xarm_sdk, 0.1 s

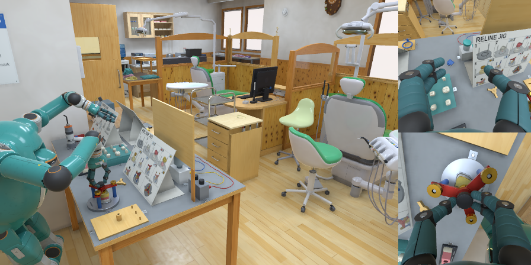R 407 -165 109, 2 -1 -100, -82 -57 -1, 25, tips 0 -23 147, 12 20 147, -12 19 147. L 484 215 314, 82 -5 -57, -3 -100 5, 73, tips 0 46 145, 12 -45 147, -12 -44 147. Base. Camera 549 -1422 801, 26 90 -35, 96 -28 -1
right.set_servo_cartesian([406.7, -165.2, 109.4, -179.3, -1.0, -55.2])
right.set_gripper_position(168)
right.move_thumb(0.0, -22.6, 146.5)
right.move_index(11.5, 19.6, 147.1)
right.move_middle(-11.5, 19.3, 146.7)
left.set_servo_cartesian([484.1, 215.1, 313.8, 174.8, -55.1, 2.6])
left.set_gripper_position(491)
left.move_thumb(0.0, 45.6, 145.4)
left.move_index(11.5, -44.5, 146.7)
left.move_middle(-11.5, -44.1, 146.6)
base.move(0.0, 0.0, 0.0)

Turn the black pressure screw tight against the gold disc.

right.set_servo_cartesian([406.5, -166.0, 109.0, -179.0, -0.7, -73.8])
right.set_gripper_position(49)
right.move_thumb(0.0, 0.3, 135.5)
right.move_index(11.5, 4.9, 140.1)
right.move_middle(-11.5, 5.5, 140.7)
left.set_servo_cartesian([484.1, 214.8, 313.8, 174.8, -55.1, 2.6])
left.set_gripper_position(496)
left.move_thumb(0.0, 46.4, 145.4)
left.move_index(11.5, -45.4, 146.7)
left.move_middle(-11.5, -44.4, 146.6)
base.move(-0.1, 0.0, 0.0)
